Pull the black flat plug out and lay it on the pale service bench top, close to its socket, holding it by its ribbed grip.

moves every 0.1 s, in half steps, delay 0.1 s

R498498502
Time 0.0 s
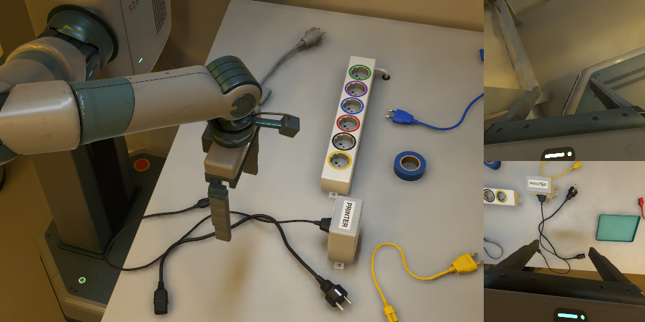C551 R488766442500600500468500405128e412679411 L486947588538589475448499415128e405834640

R504496506508500496500
R513494509521502487494
R521492513535502480500
R523494513541506478485
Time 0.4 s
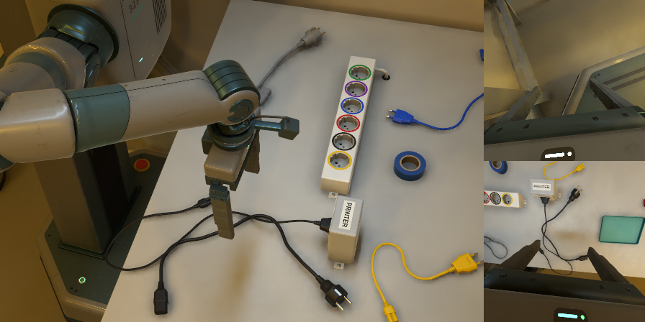C551 R490766443504600507468508406122e410682410 L486947588538589475448499415128e405834640

R525498513543508476500
R525504517543510476484
R525508517543512478500
R525512517541514478485
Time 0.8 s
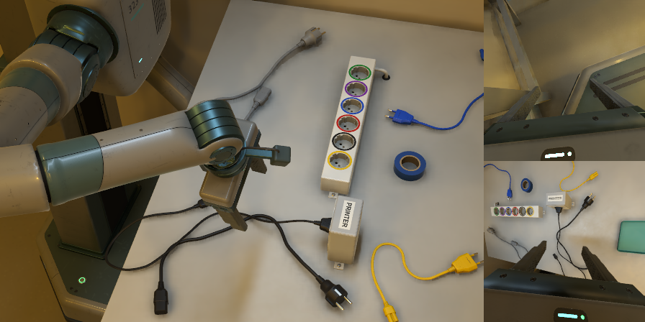C551 R494766445518593532467536413091e401698401 L486947588538589475448499415128e405834640

R527516517539516478500
R527522515539518478485
R527526515539520478500
R527530515539522476485
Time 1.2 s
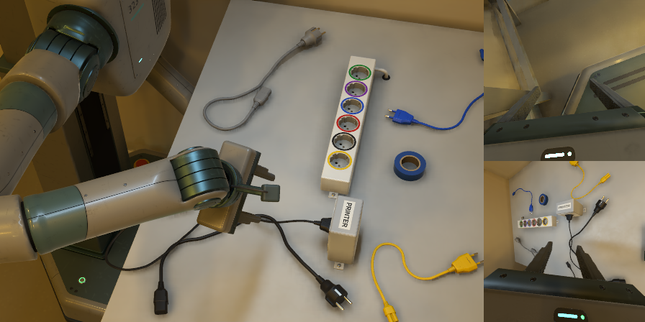C551 R499769447533580550465560428061e394716396 L486947588538589475448499415128e405834640

R527532515537524476500
R527536515535526476488
R527538515533528476500
R527542513533528476500
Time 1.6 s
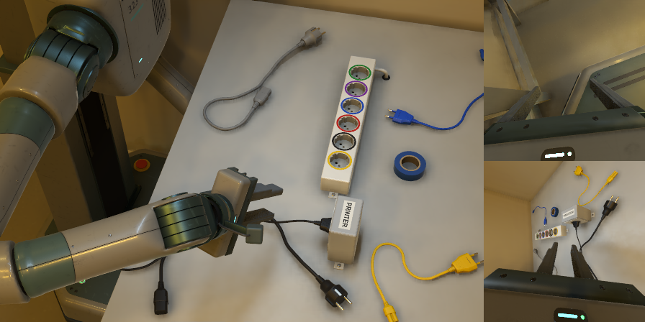C551 R503775449551562560466578448034e387739395 L486947588538589475448499415128e405834640

R527546513531528476500
R527548511531530474500e454632541
R527552511529530474500e454624547
R527554509529532474500e457624554
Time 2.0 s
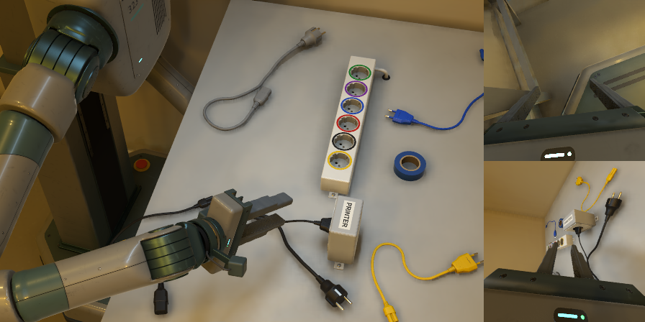C551 R508784451569542560471591470034e380763399 L486947588538589475448499415128e405834640

R527556509527532473500
R527558511525532473500
R523558509519530477500
R521558509509524483500
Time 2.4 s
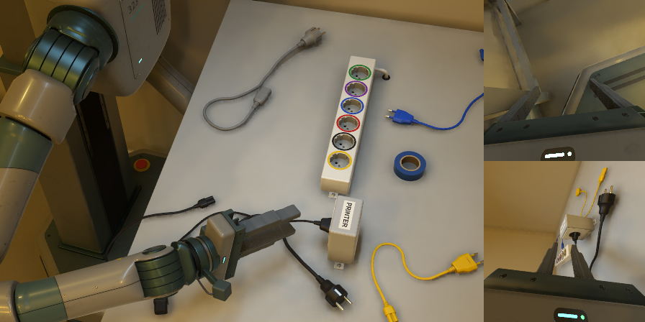C551 R513794452584521550482598490034e373785410 L486947588538589475448499415128e405834640

R514546507503516490500
R508526506500508496500
hold
hold
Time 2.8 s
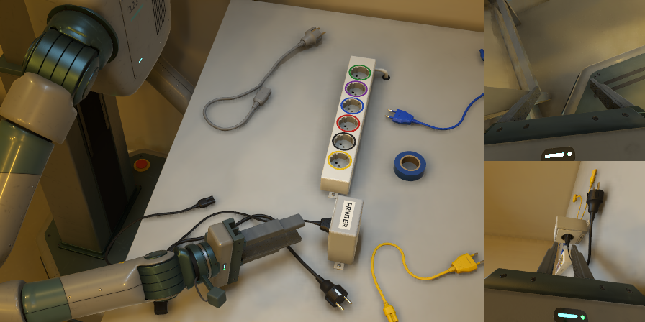C551 R515801453589514543487599494034e371797417 L486947588538589475448499415128e405834640

hold
hold
hold
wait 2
R515506509500500500496
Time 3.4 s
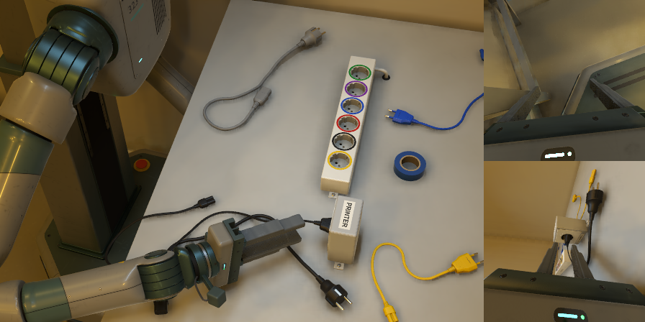C551 R515801453589514543487599494034e371796417 L486947588538589475448499415128e405834640

R529512514500500500493
R541516520
R545516520
R541512522e547498479
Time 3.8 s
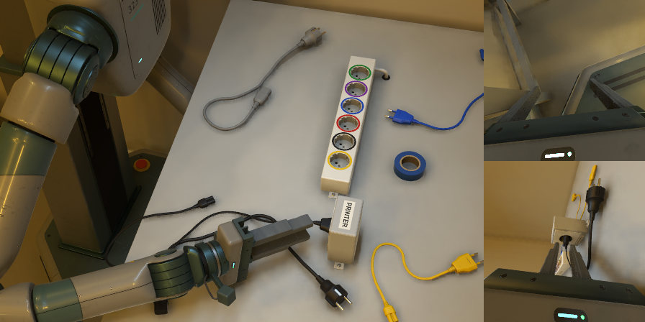C551 R520803456589514543487599494027e375797415 L486947588538589475448499415128e405834640

R537508520e541500484
R529506516e534504490
R523504511e524510499
R512500507e514508501
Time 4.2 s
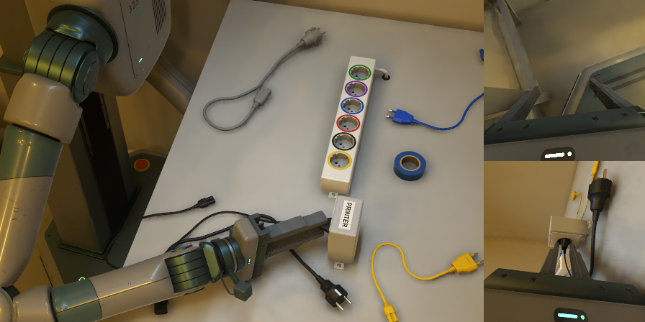C551 R526805459589514543487599494027e383798413 L486947588538589475448499415128e405834640

hold
hold
R500498502498502500473
hold
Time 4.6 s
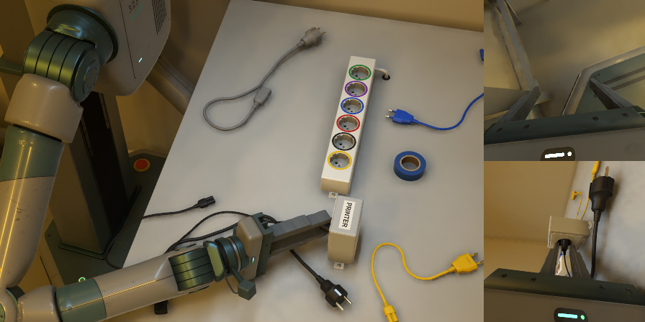C551 R527805459589514543487599494027e385799413 L486947588538589475448499415128e405834640

L500498502
R500500502500500500500
hold
hold
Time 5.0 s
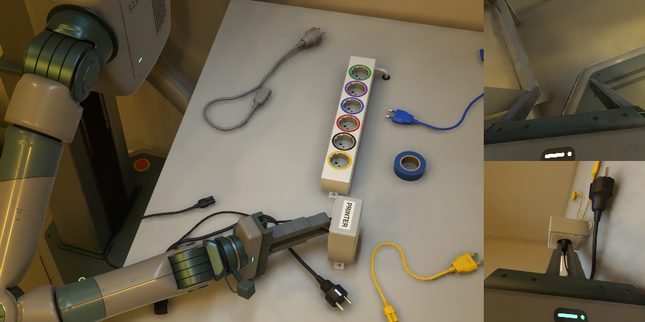C551 R528805459590514542487599494014e384799413 L486947588538589475448499415128e405834640

hold
R492500504
R482500507
R469500512
R455500514
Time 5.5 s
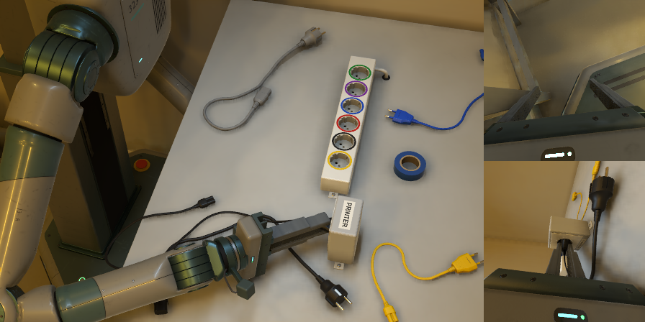C551 R528805459590513542488599494014e384799414 L486947588538589475448499415128e405834640

R447498519
R449498517
R459496512
R469494512 L500500500
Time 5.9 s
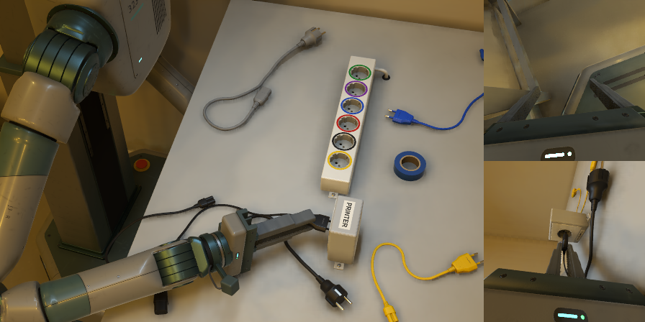C551 R520805461590514542487599494013e377795413 L486947588538589475448499415128e405834640

R480494509
hold
R496498504
hold
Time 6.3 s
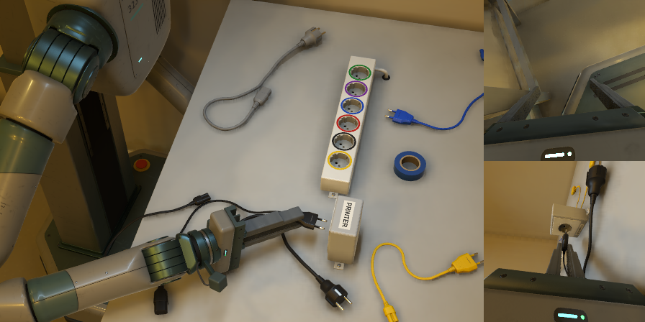C551 R516805462589515542487599493013e373792413 L486947588538589475448499415128e405834640

hold
hold
hold
hold
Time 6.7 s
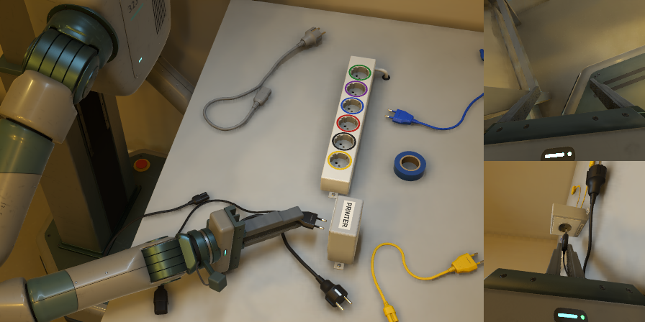C551 R516805462589515542487599494013e373792413 L486947588538589475448499415128e405834640

R500500506486490503500
R501502512472482504500
R503504518462476506500
R503506520460474506500
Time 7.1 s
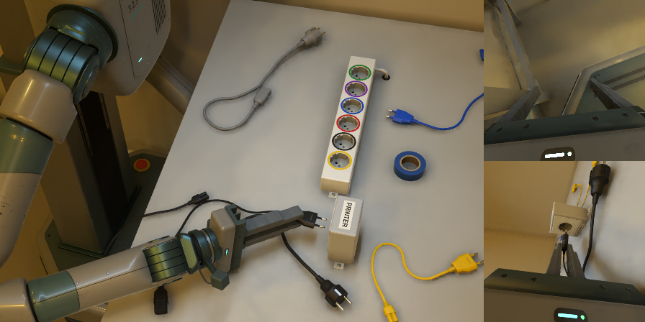C551 R516805463587518545487598486013e375789411 L486947588538589475448499415128e405834640

R501506520460472506500
R501506518458472504500
R501506518458472504500
R501508518458474504500
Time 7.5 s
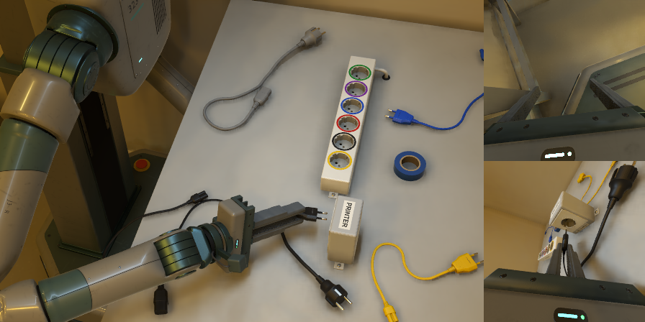C551 R516806466579532552488592462013e383782405 L486947588538589475448499415128e405834640

R501508516460474506500
R501510516460474506500
R501510516460474506500
R501512516458472506500
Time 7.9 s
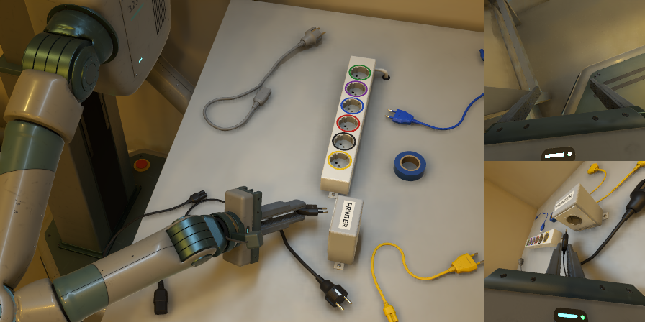C551 R516808469569547554493579439013e391781402 L486947588538589475448499415128e405834640

R501512514458472506500
R501512512458472506500
R501514510460474504500
R501514510460474504500
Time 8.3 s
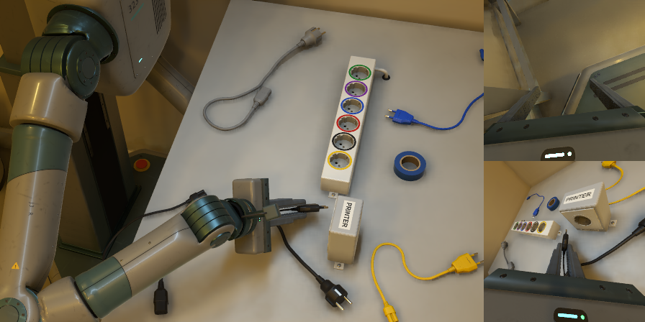C551 R517811471559563551503562422013e402783401 L486947588538589475448499415128e405834640

R500516508468480504500
R500514506476486503500
R498510502
R498504502
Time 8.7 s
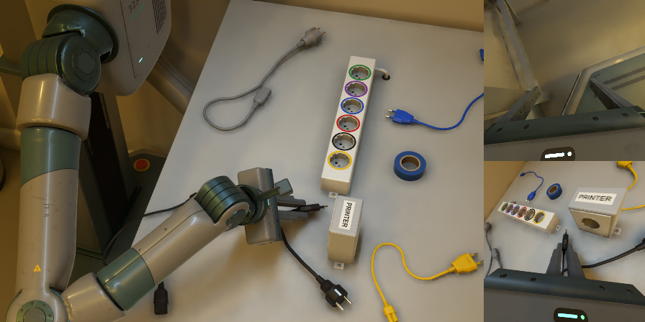C551 R517814472551573545512545412013e411785401 L486947588538589475448499415128e405834640

hold
hold
R498500502500500502519
R498498502500500502537
